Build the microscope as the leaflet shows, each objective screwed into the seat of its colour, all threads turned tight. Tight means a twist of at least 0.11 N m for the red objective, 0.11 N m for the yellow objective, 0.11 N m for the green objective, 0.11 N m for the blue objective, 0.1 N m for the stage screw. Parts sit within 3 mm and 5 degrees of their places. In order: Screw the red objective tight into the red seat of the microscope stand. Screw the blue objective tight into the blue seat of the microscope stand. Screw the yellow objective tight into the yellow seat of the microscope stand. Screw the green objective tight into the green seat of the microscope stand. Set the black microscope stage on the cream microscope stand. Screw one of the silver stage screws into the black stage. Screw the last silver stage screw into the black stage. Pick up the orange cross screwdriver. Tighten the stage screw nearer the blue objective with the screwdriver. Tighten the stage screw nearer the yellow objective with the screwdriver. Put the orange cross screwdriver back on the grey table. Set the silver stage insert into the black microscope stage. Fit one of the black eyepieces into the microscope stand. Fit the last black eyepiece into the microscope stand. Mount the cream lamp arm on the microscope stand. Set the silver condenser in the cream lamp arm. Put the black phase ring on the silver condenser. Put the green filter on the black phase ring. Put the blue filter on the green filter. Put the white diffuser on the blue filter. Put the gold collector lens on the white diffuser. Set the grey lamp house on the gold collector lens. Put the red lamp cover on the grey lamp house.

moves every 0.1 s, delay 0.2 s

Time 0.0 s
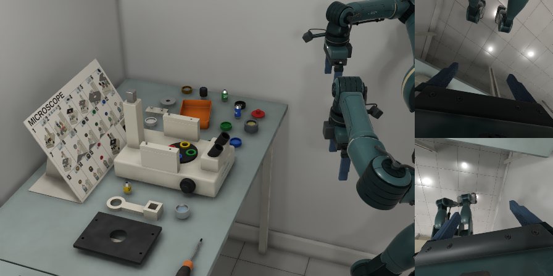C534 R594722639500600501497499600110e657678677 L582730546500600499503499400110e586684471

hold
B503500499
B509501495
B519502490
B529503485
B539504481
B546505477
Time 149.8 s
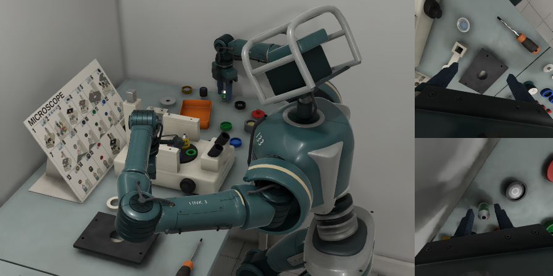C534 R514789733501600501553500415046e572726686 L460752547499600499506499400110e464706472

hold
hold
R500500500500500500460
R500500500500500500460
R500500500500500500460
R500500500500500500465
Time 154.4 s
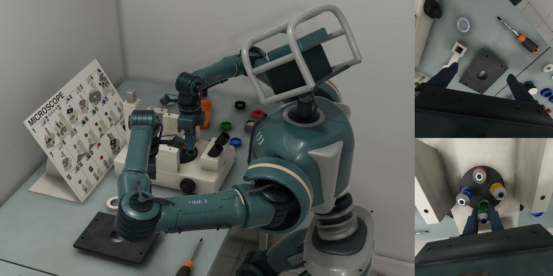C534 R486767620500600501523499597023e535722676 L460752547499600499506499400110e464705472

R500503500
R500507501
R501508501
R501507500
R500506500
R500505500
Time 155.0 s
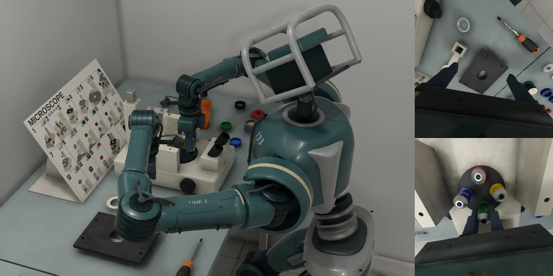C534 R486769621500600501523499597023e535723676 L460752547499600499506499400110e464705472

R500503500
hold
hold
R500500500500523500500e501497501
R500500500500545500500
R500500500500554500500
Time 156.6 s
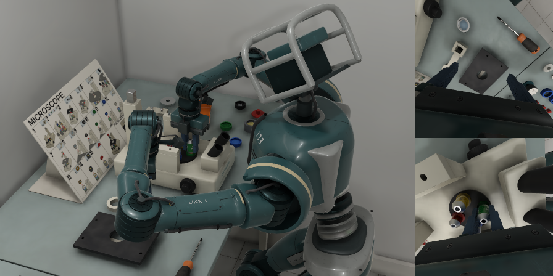C534 R486771620500600501583501445023e535723676 L460752547499600499506499400110e464705472

R501500500500556500500
R501500500500555500500
R501500500500555500500
R501500500500556500500e500498500
R501500500500556500500
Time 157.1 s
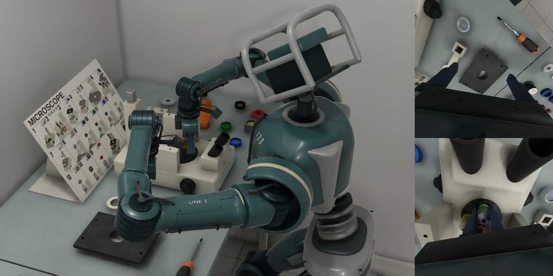C534 R486771621500600501497501400023e535723676 L460752547499600499506499400110e464705472

R501500500500555500500
R501500500500556500500
R501500499500556500500
R501500499500555500500
R501500499500555500500e501497501
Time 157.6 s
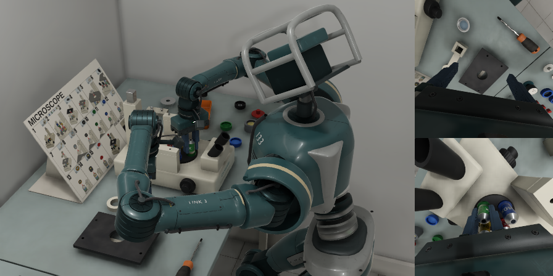C534 R486771621500600501414500449023e536723676 L460752547499600499506499400110e464705472

R501500499500552500500
R501500499500533500500
R501500499500513500500
hold
hold
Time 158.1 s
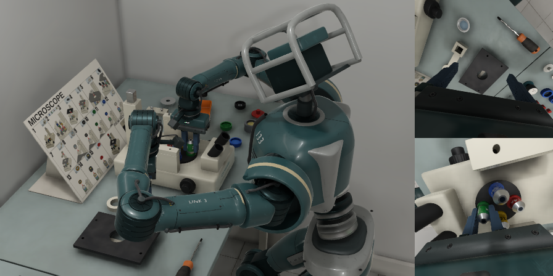C534 R486771621500600501406499535023e536723676 L460752547499600499506499400110e464705472

R500500499500498500510
R500500499500493500509
R501500499500475500500
R500500500500456500500
R500500501500446500500
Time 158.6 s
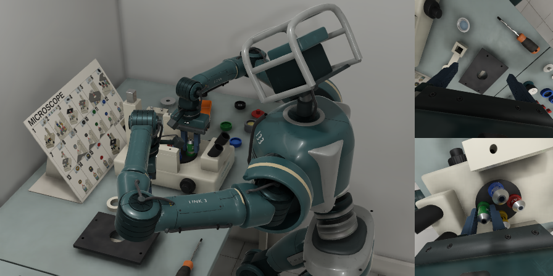C534 R486771620500600501406500533032e536723676 L460752547499600499506499400110e464705472

R500500500500445500500
R500500500500444500500
R500500500500443500500e500498500
R500500500500445500500
R500500500500444500500
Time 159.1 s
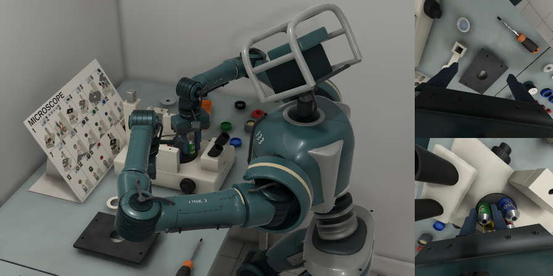C534 R486771620500600501417500445032e536724676 L460752547499600499506499400110e464705472

R500500500500444500500
R499500500500444500500
R500500500500444500500
R500500500500444500500
R500500500500443500500e500498500
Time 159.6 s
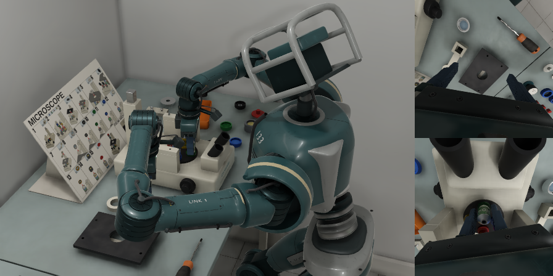C534 R486771620500600501503501400032e535724676 L460752547499600499506499400110e464705472

R500500500500444500500
R500500500500444500500
R500500500500444500500
R500500500500444499500
R500500500500445499500
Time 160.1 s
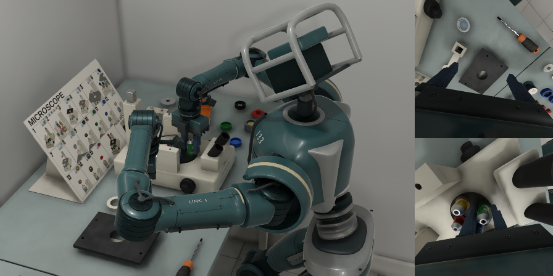C534 R486771620500600501587501451032e535723676 L460752547499600499506499400110e464705472

R500500500500444500500e501498501
R500500500499444500500
R500500500500444500500
R500500500500445500500
R500500500500444500500
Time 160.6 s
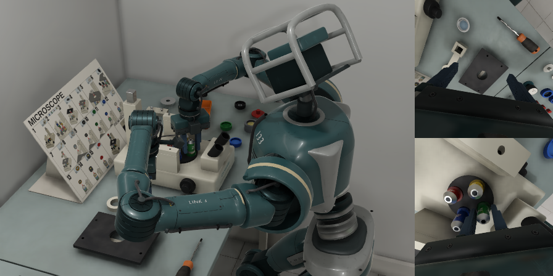C534 R486771620500600501587500549032e535723676 L460752547499600499506499400110e464705472

R500500500500443500500
R500500500500444500500e500498500
R500500500500445499500
R500500500500444499500
R500500500500447500500
